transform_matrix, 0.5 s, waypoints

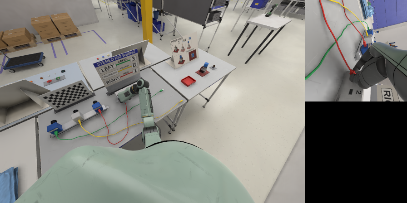R 387 535 56, 12 57 -81, -95 31 9, 0, tips 21 43 148, 21 69 150, 8 54 76, -14 52 67. Base. Head 34 54. Camera 90 38 748, 49 33 -81, 55 -83 0
matrix: -0.304 -0.945 0.118 0.387 -0.756 0.315 0.575 0.535 -0.580 0.085 -0.810 0.056; gripper: 0.000; thumb: 0.021 0.043 0.148; index: 0.021 0.069 0.150; middle: 0.008 0.054 0.076; ring: -0.014 0.052 0.067
base: 0.000 0.000 0.000
head: 0.585 0.942

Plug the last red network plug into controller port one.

matrix: -0.297 -0.947 0.122 0.391 -0.755 0.311 0.577 0.544 -0.584 0.079 -0.808 0.054; thumb: 0.023 0.073 0.135; index: 0.028 0.038 0.136
